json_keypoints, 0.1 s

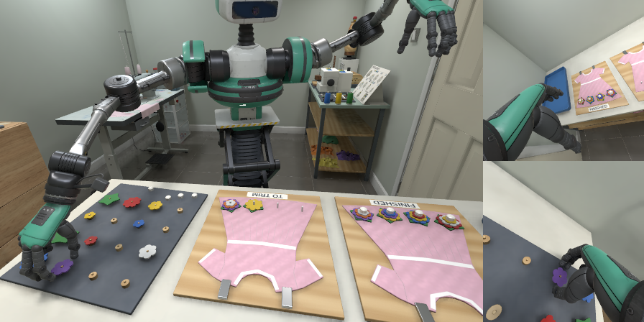R 657 -516 830, 3 -1 -100, 89 -45 3, 44, tips 15 18 125, 24 76 126, 6 77 125, -10 40 66, -21 39 59. L 447 396 1220, 0 0 -100, -100 0 0, 96, tips 15 12 123, 21 -106 124, 4 -106 125, -13 -107 122, -28 -104 102. Base. Camera 1083 -152 1264, -89 10 -45, 13 99 -3
{"right": {"points": [653.8, -515.1, 950.0, 628.7, -501.4, 829.2, 685.5, -530.1, 830.9], "thumb": [15.2, 17.5, 124.8], "index": [23.9, 75.7, 125.6], "middle": [6.1, 76.6, 125.2], "ring": [-9.8, 40.2, 65.8], "little": [-21.3, 39.5, 59.2]}, "left": {"points": [446.6, 396.0, 1340.3, 388.8, 396.0, 1220.2, 504.8, 395.8, 1220.4], "thumb": [15.0, 12.0, 123.1], "index": [21.1, -105.7, 124.2], "middle": [4.0, -106.2, 125.3], "ring": [-12.5, -106.9, 121.5], "little": [-28.2, -104.4, 102.2]}, "base": [0.0, 0.0, 0.000]}

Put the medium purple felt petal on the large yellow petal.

{"right": {"points": [653.3, -515.4, 945.2, 628.4, -501.8, 824.4, 685.0, -530.5, 826.2], "thumb": [15.1, 18.3, 124.8], "index": [23.9, 75.0, 125.5], "middle": [6.9, 76.6, 125.1], "ring": [-9.9, 40.2, 65.9], "little": [-21.1, 39.6, 59.2]}, "left": {"points": [446.1, 395.9, 1340.5, 388.3, 395.9, 1220.4, 504.3, 395.8, 1220.6]}}
